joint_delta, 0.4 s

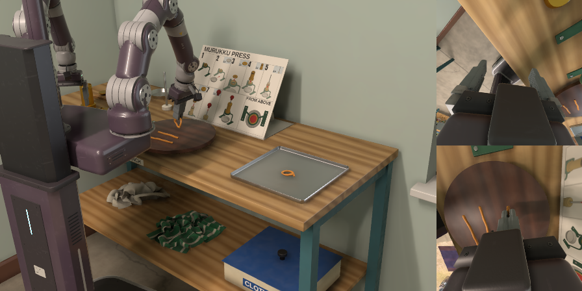R joints -9 30 22 99 38 28 -105, 456 -57 877, 6 31 -95, 99 -15 1, 4. L joints 30 11 26 118 -1 25 5, 320 339 908, 0 0 -100, 57 -82 0, 94. Torso joints 675. Base. Camera -973 -1136 1543, 77 49 -41, 52 -85 -3

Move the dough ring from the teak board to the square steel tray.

R497471488521477518529503 B500500500
